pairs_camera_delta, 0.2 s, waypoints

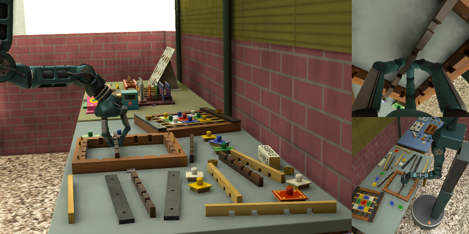R -206 84 1666, 9 97 22, -99 12 -12, 9, tips 0 -19 153, 8 5 150, -8 5 150. Base. Camera 438, -3 -98 -19

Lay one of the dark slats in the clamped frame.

position x=+1 y=+10 z=+0 rotation rx=+0.1 ry=+0.0 rz=+0.0 grip=-9 thumb thumb_x=+0 thumb_y=+18 thumb_z=-8 index index_x=-12 index_y=-7 index_z=-8 middle middle_x=+13 middle_y=-8 middle_z=-9 | base forward=+0 left=+0 turn_left=+0.0
